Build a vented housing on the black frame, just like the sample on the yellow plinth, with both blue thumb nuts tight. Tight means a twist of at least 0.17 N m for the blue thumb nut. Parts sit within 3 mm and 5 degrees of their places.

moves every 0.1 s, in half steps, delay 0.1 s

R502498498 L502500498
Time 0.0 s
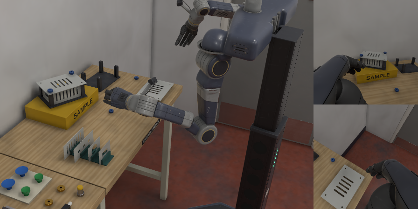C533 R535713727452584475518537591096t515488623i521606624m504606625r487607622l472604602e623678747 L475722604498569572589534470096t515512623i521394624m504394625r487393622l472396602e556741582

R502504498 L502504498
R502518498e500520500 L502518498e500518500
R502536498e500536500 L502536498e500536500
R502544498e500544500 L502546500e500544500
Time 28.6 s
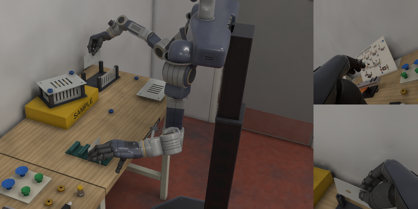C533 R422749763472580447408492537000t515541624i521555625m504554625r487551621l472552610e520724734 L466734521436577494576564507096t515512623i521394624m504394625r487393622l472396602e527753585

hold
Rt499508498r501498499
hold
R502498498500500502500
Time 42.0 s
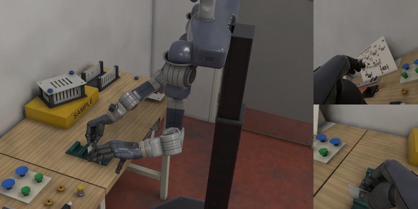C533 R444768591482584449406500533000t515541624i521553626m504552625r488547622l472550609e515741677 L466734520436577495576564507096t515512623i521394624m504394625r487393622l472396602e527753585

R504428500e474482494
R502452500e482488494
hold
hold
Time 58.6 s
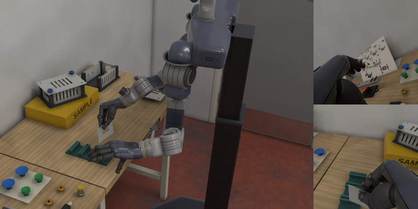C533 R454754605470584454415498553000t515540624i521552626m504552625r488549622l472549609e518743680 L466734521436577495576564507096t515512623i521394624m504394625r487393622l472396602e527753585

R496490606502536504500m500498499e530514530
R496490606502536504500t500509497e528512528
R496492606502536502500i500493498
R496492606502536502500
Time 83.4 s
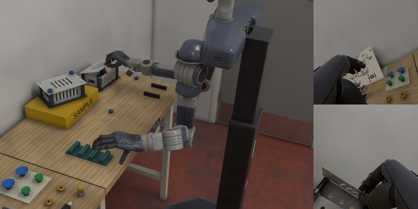C533 R444758749429560537446420528000t514538625i521551625m505551624r488550621l473549609e569750701 L468734534436577504577564496096t515512623i521394624m504394625r487393622l472396602e538753589

R510532496
R508534496500502502500
R506534498502502502500
R504526498
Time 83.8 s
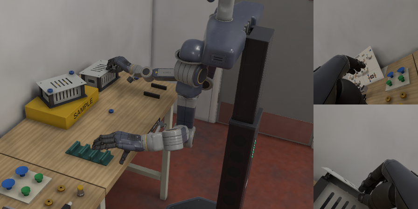C533 R446765748428558539449418527000t514536625i521551626m505552624r488550621l473549609e572750705 L468734534436577504576564496096t515512623i521394624m504394625r487393622l472396602e538753588

R504512500500500500500t502517495i500494498m499498500r500499499
hold
R502500500
hold
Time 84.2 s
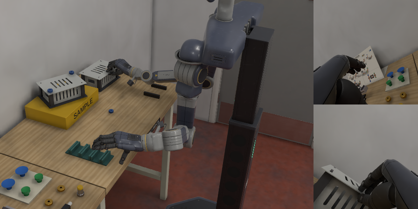C533 R446767748428557539450418526002t515535626i521552626m503553625r488550621l473549609e572749707 L468734534436577504577564496096t515512623i521394624m504394625r487393622l472396602e538753588

Rt501509497i500497498m500499499r499500500
Rt500499500i500499500m501500500r500499500
Rt500498500i500501500m500501500r500502500l500502500
Rt500498500i500503500m500503500r500503500l500503500
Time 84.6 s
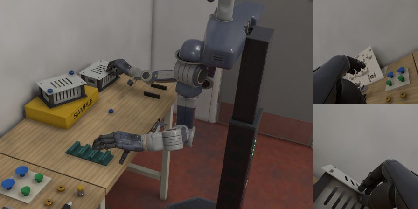C533 R446767748428557539450418527004t515533626i522552626m504553625r488550621l473549609e572749707 L468734534436577504577564496096t515512623i521394624m504394625r487393622l472396602e538753589

R502500500t500497500i500507501m500505500r500505500l499505500
Rt500495499i500511499m500507500r500508500l499510500
Rt500497499i500512499r500508501l500511500
Rt500501499r500506501
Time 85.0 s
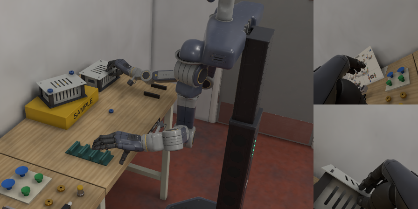C533 R446768748428557539449418527014t515529625i521558627m504559625r488557621l472557609e572750706 L468734534436577504577564496096t515512623i521394624m504394625r487393622l472396602e538753588

Ri500503499r500504501l500505500
Ri500499500l500502500
hold
R504498500t500501499
R512498496t500501500i500499500
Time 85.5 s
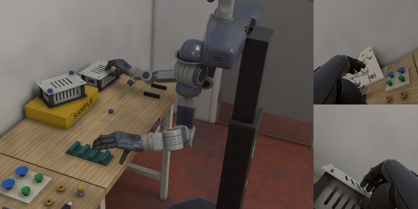C533 R446768748428557539449418527015t515531625i521562625m504561625r488562622l472564609e572750706 L468734534436577504577564496096t515512623i521394624m504394625r487393622l472396602e538753588

R522498488
R530490484
R530474484
R524460488
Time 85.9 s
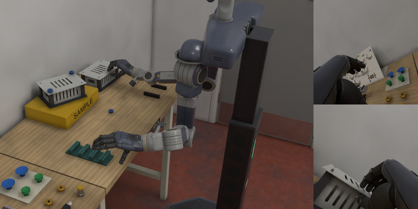C533 R450767746428557539449418527014t515532625i521561625m504561625r488562622l472564609e576751703 L468734534436577504577564496096t515512623i521394624m504394625r487393622l472396602e538753588

R516452494
R508450496
R506454496
R504472498
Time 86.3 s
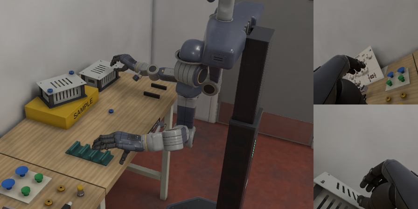C533 R453758744428557539449418527014t515532625i521561625m504561625r488562622l472564609e578753695 L468734534436577504576564496096t515512623i521394624m504394625r487393622l472396602e538753588

hold
hold
hold
hold
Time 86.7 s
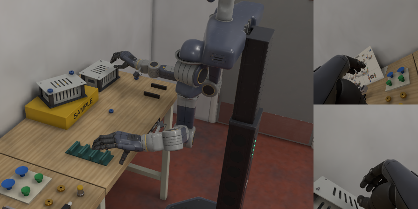C533 R453754744428557539449418527014t515532625i521561625m504561625r488562622l472564609e577753693 L468734534436577504577564496096t515512623i521394624m504394625r487393622l472396602e538753589

hold
R502500502
hold
hold
hold
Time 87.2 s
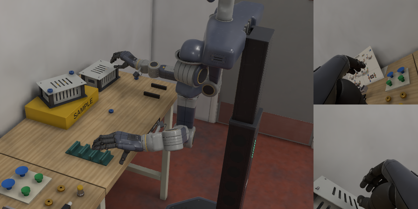C533 R453754744428557539449418527014t515532625i521561625m504561625r488562622l472564609e577753694 L468734534436577504577564496096t515512623i521394624m504394625r487393622l472396602e538753588

Rt500498500i500504501m500501500
Rt500487502i501516503m501510502r500493495l501498499
Rt500471502i501528503m501524504r501480480l505485491
Rt501465500i502537499m502534502r502477460l507475474
Rt501468496m502534498r500488456l506478458
Ri501517496m502523497r500497469l502490464
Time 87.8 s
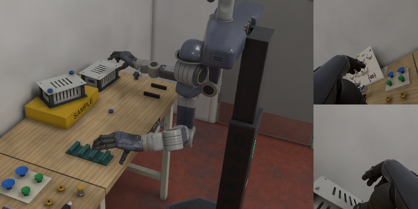C533 R453754744428557539449418527064t515507627i522589628m505584629r489542601l478548599e577753694 L468734534436577504577564496096t515512623i521394624m504394625r487393622l472396602e538753588

Rr501501486l500499479
Rr501500497l500502491
Rr501500498l500501496
Rr500500498l500501497
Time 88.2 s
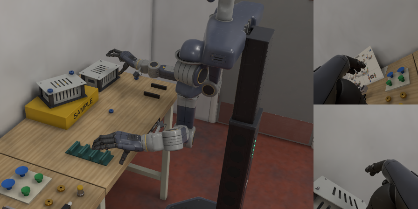C533 R453754744428557539449418527096t515488623i524606624m506606626r490539570l479538562e577753694 L468734534436577504577564496096t515512623i521394624m504394625r487393622l472396602e538753588

hold
Rr500500498
hold
hold
Rr500501499
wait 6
R504502492498496496500t500510501i500496501m500496499
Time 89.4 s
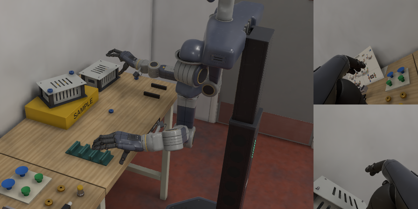C533 R453754744428557539449418527096t515488623i524606624m506606626r490540566l478539559e577753694 L468734534436577504577564496096t515512623i521394624m504394625r487393622l472396602e538753588

R504502484500494492500t500518501i500488501m500488499
R502500480502492492500i500486501
R500502480500490492500t499514500i500488500m500488500e510498518
R502502482500490490500t499514501i500489500m500487501e512496528
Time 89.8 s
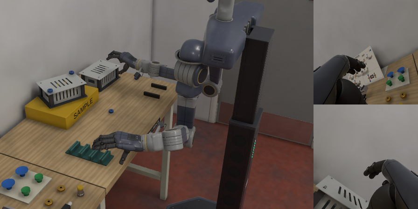C533 R453755741429561536444420524074t515504624i523593626m506595625r490540566l478539559e578753693 L468734534436577504577564496096t515512623i521394624m504394625r487393622l472396602e538753588

R502506476500488488500t500513501i500489500m500488501
R501510466500486484500t500511500i500489500m500488500
R501510458500482480500t500502500i500489500m500488500e517484564
R501512450500478478500t500502500i500495500m500494500e513476578
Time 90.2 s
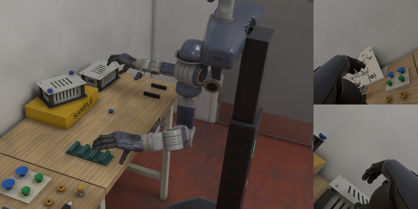C533 R454757734432568529434427518046t515519625i523579626m506580626r490540566l478539559e581751701 L468734534436577504577564496096t515512623i521394624m504394625r487393622l472396602e538753589

R501514446500476476500t500502500i500495500m500495500
R501516444500474474500i500498499m500499499
R501516444500474474500t500501500i500498500m500498500
R501514444502476474500t500503499i500498499m500497499
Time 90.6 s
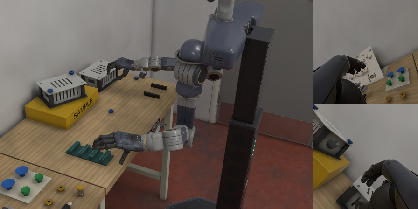C533 R454760722442579518420440504038t515521624i523573625m506574625r490540566l478539559e583745720 L468734534436577504576564496096t515512623i521394624m504394625r487393622l472396602e538753589

R501512444502476474500t501500500i500499500m500499500
R501512444500474476500t500499500
R499512444500474476500t500499500
R499512444500476476500
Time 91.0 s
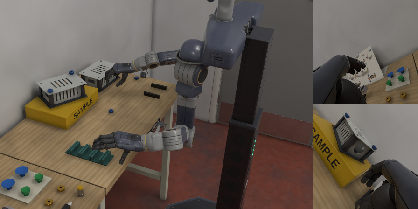C533 R455764710456589509411457487036t515521624i523572625m506573625r490540566l478539559e575732736 L468734534436577504576564496096t515512623i521394624m504394625r487393622l472396602e538753589

R499512444500476474500
R499512444500476474500
R499514444500476476500
R499514442500476476500e422428509
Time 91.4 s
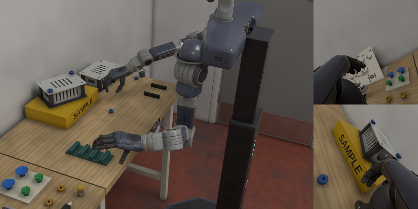C533 R455767699471596503408473473036t515521624i523572625m506573625r490540566l478539559e560717745 L468734534436577504576564496096t515512623i521394624m504394625r487393622l472396602e538753589

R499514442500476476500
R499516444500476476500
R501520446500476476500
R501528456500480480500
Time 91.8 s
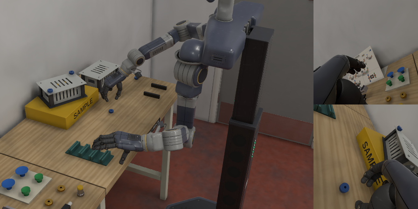C533 R455771686489599500411490456036t515521624i523572625m506573625r490540566l478539559e544703744 L468734534436577504577564496096t515512623i521394624m504394625r487393622l472396602e538754588

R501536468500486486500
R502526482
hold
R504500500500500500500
